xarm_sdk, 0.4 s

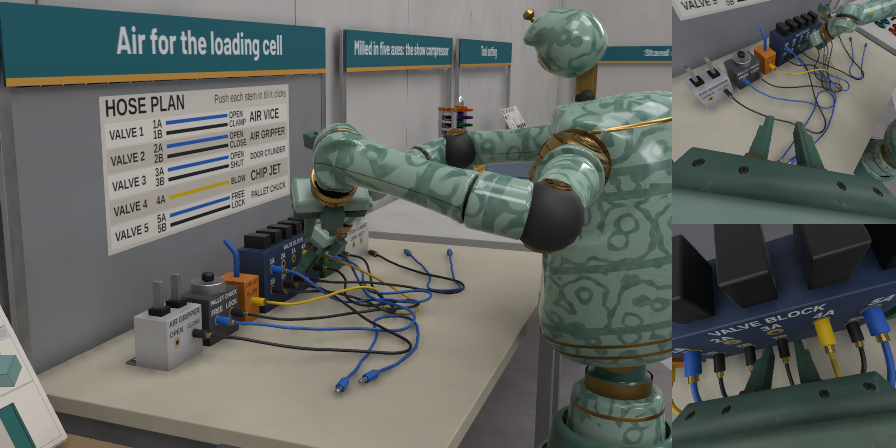R 684 1 70, 59 0 -81, -1 -100 0, 28. L 437 442 265, 44 -62 -65, -81 -58 0, 28. Base. Camera -104 1609 532, 39 -90 -20, -92 -40 0
right.set_servo_cartesian([683.5, 0.9, 69.7, -179.7, -35.9, -0.7])
right.set_gripper_position(218)
left.set_servo_cartesian([437.1, 441.9, 264.8, -179.9, -49.8, -54.5])
left.set_gripper_position(219)
base.move(0.0, 0.0, 0.0)

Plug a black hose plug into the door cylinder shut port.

right.set_servo_cartesian([639.2, -28.4, 120.9, -179.8, -35.6, -7.2])
left.set_servo_cartesian([437.1, 441.8, 264.9, -179.9, -49.8, -54.5])
base.move(0.1, 0.0, 0.0)
